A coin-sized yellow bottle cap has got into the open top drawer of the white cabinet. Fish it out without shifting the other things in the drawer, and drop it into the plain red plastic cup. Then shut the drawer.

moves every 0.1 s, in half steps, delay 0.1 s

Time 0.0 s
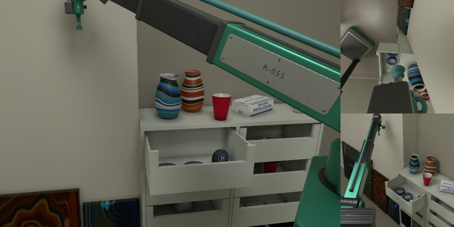C517 R419499499500600500452500588040e437459484

hold
R511504502
R527512502502502501500
R551524505506506506500
R572534508509514512500
R583540509514524520500
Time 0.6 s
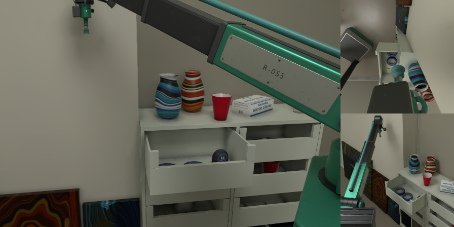C517 R427503500497600503455496589040e444462484

R583540509519530527500
R578538506521536531500
R570534507519538530500
R568532507517538531500
R565532508516536532500
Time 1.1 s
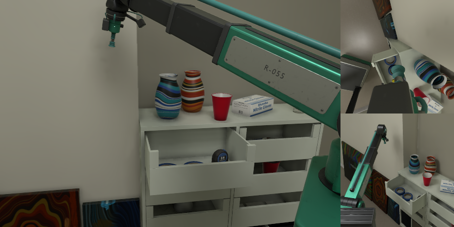C517 R448513502476594524489472595040e474475475

R566532506515536534500
R566532506514536536500
R566532506514536536500
R569534509511536537500
R574538509506536536500
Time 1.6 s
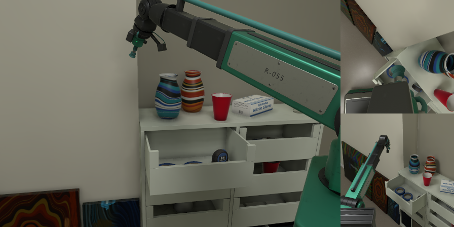C517 R467522504459578547533464587040e500490464

R578540509503538534500
R581542508495540532500
R585544509487540530500
R590548509484542528500
R587548510483542525500
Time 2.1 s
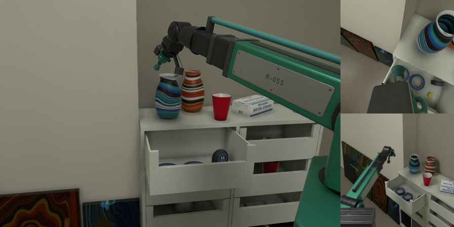C517 R489533507457567561571484569040e522506458

R590548509481542524500
R590550509481542524500
R587550510480544525500
R583550509481542524500
R581552508479542520500
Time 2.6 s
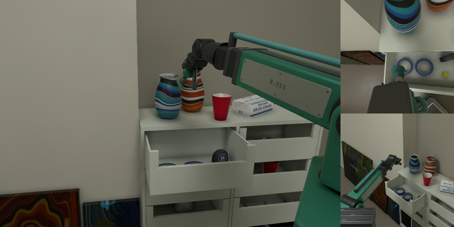C517 R514547509466569564593513535040e540517456

R579554507474542517500
R574554509472540516500
R572556508470540512500
R566556506468540511500
R561556506466542510500
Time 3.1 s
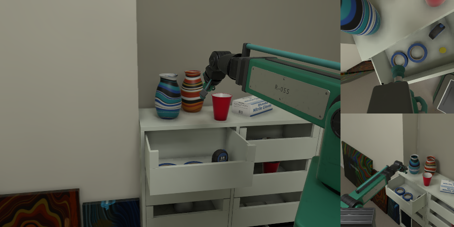C517 R534562512479580556595531492040e553525460

R557560506467542508500
R554564507470540508500
R550568506468542507500
R544570505469542505500
R537580504470540503500
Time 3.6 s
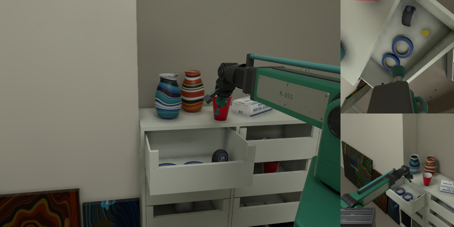C517 R549580513490593536580529447040e560534471

R537594504468536500500
R530602504467528497500
R523606504468518495500
R515608502474508494500
R509602501480502495500
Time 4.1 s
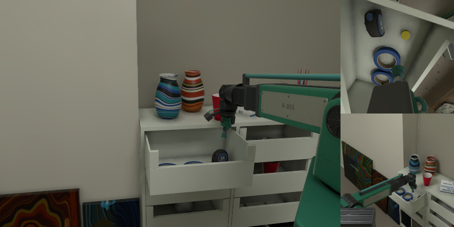C517 R558607514498600509563508422040e564553485

R504594500488500497500
R503582499494500499500
R501562498
R500542500498500499500
R499522502
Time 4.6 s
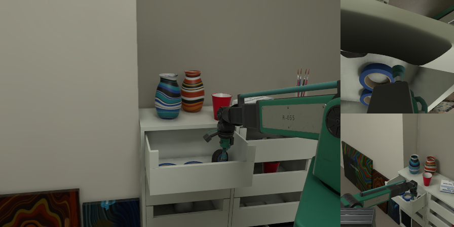C517 R559629514500600500562500422040e564573490

R500510500
hold
hold
R500502500
R506518497
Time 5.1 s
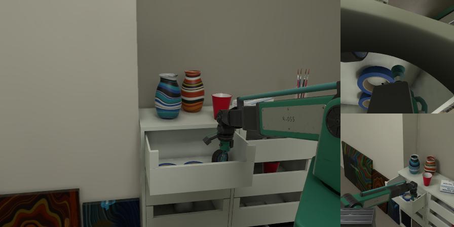C517 R559631514500600500562500422040e564576491

R512536491
R512544491
R508544495
R503534499
R502524501
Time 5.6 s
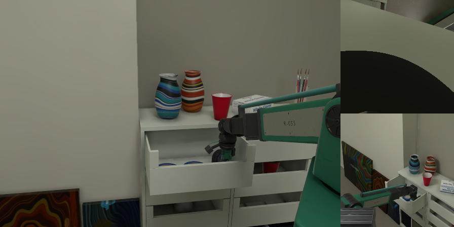C517 R561641513500600500562500422040e565583490

R500514500
R500508500
R500504500
R500502500500500500460
hold
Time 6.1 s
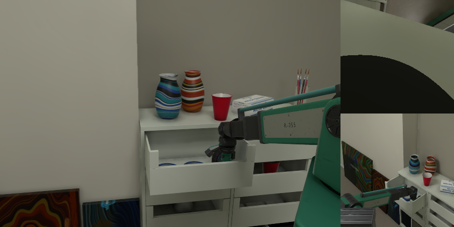C517 R561644513500600500562500422040e566587490

hold
hold
hold
hold
hold
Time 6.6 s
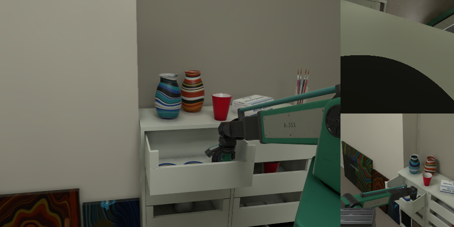C517 R561644513500600500562500422000e566587490

hold
R498480499
R498458499
R498430499502500501500
R496410500504502500500
R496398500511506502500
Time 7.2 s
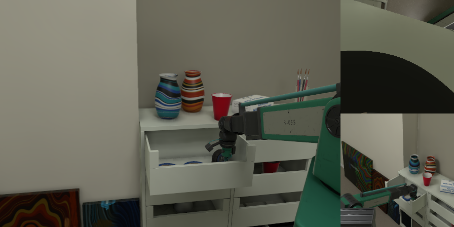C517 R561635513500600501562501422000e566579489

R496394502517510503500
R496396502523514504500
R496398502528518507500
R497404505530518508500
R498412508530518508500
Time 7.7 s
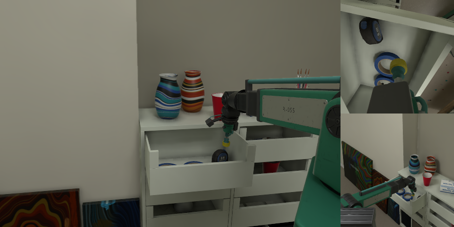C517 R560607513497598518553517417000e566555480

R498412511531518511500
R499414513531518511500
R499414518531518511500
R498414522530518513500
R499416530530516516500
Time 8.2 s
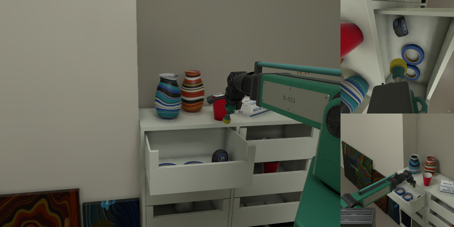C517 R559582516492588547535546419000e568539469

R500418539530514516500
R502422555526512515500
R502430571522512513500
R502444587517508510500
R502468594509504505500
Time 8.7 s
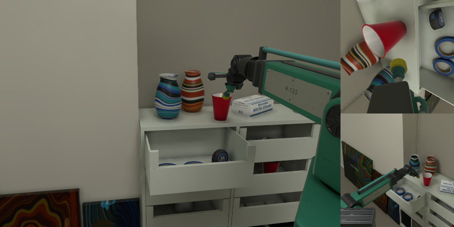C517 R559560529488572569516570430000e570527472

R503488593505502503500
R502506575
R502514555
R502516536
R501510517
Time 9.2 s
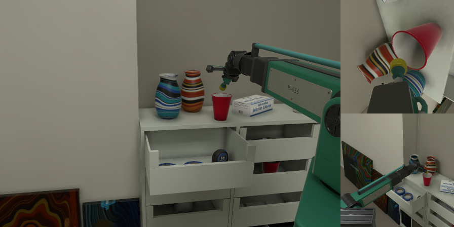C517 R560557551487568572513573433000e570526491

hold
hold
R500518504490502497500
R498534511480502495500
R499544513475500495500
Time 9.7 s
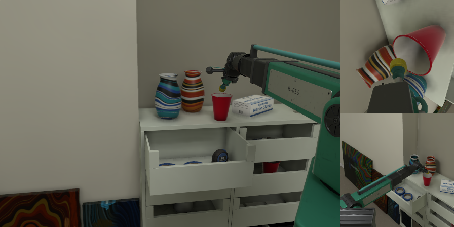C517 R560560553488570571513572432000e570528495

R499544509476500497500
R501536503480500498500
R502528501485500498530
R500516500
R500504500497500498500
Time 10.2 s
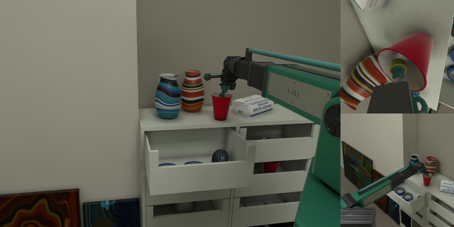C517 R560570555491582556515557419000e569531503

R500500500498500499500
hold
hold
hold
hold
R500480496
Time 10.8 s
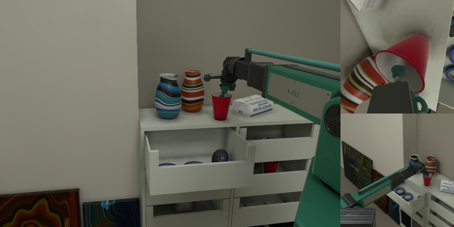C517 R560571555491583555516556419040e569531504

R500462488
R498448476
R496442460501500498500
R492456442500500496500
R489476428501498491500
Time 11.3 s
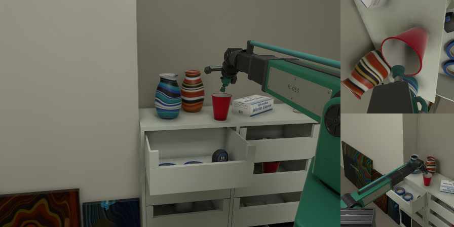C517 R560560550491583555516556419040e568523499

R486502417503498483500
R482522408505498475500
R481534410505496468500
R483540415504496465500
R483544423504496465500
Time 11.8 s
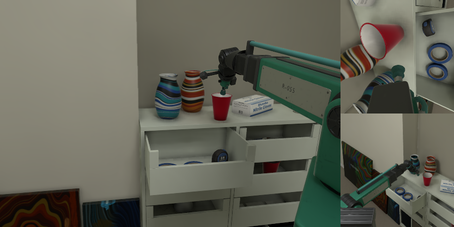C517 R556562527505581558528554421040e560525476

R482546424503496464500
R481550426503496464500
R480554428503498464500
R481556430503498464500
R481558430500498465500
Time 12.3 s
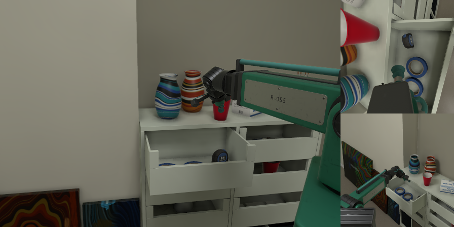C517 R551575507530573561547544424040e547539455

R479564429499498469500
R478568431499498474500
R478574431500498481500
R476580435499500490500
R475584441
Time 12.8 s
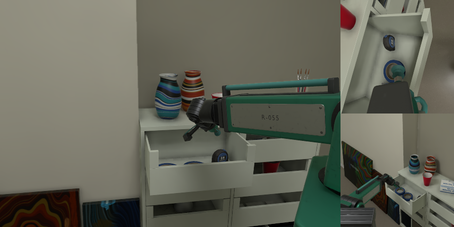C517 R545593488547562563559530425040e537557438

R473588451
R473592463500500500500
R473590475
R477580491
R482566508
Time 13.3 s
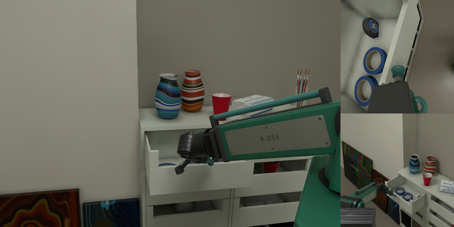C517 R538617475549561563560529425040e530578428

R487546518
R491528520
R497512512
R500504504
hold
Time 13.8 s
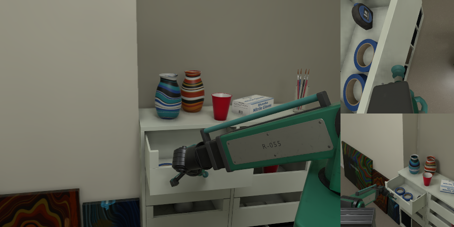C517 R535629479548561562560529425040e526587432

hold
R497498512
R495498525
R493500531
R494500534
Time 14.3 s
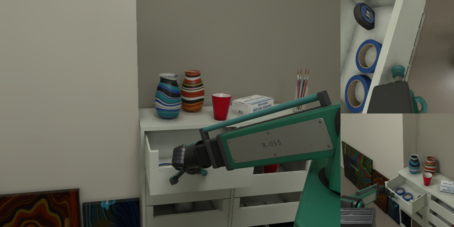C517 R534629482549561562559529425040e526587434

R493500540
R491502550
R489502566
R486502578
R485502580
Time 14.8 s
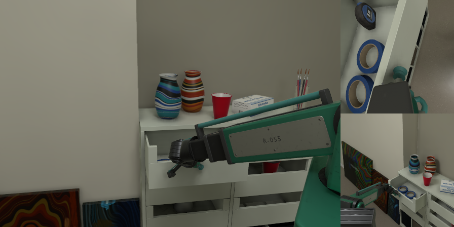C517 R532628495548561562560529425040e523588446

R485502580
R487500581
R487500581
R487502573
R489502561
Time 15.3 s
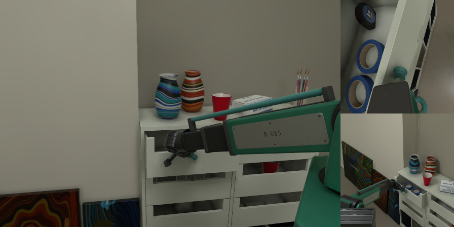C517 R528629517548561562560529425040e518589466

R489500549
R494500538
R495502527
R497500521
R496500519
